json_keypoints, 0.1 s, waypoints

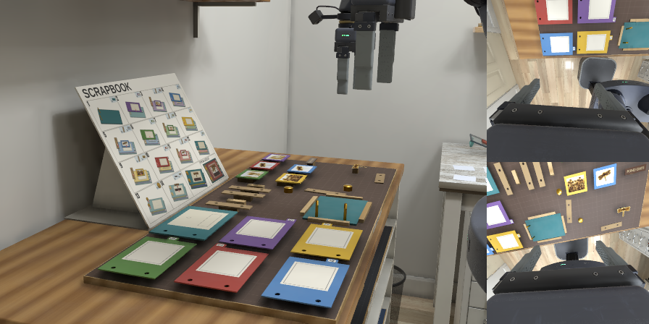R 446 10 260, 0 0 -100, 0 -100 0, 110. L 295 437 314, 0 0 -100, 0 -100 0, 110. Base. Camera 111 1231 374, 42 -88 -22, -90 -44 1
{"right": {"points": [446.1, 9.9, 380.1, 445.8, 74.6, 259.9, 445.8, -55.4, 260.3]}, "left": {"points": [295.5, 437.5, 433.7, 295.2, 372.2, 313.8, 295.2, 502.2, 313.5]}, "base": [0.0, 0.0, 0.000]}

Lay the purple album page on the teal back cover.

{"right": {"points": [445.8, 9.4, 380.3, 445.6, 74.4, 260.2, 445.6, -55.6, 260.3]}, "left": {"points": [295.5, 438.3, 433.2, 295.4, 373.2, 313.3, 295.4, 503.2, 313.2]}, "base": [33.3, 73.5, 0.085]}
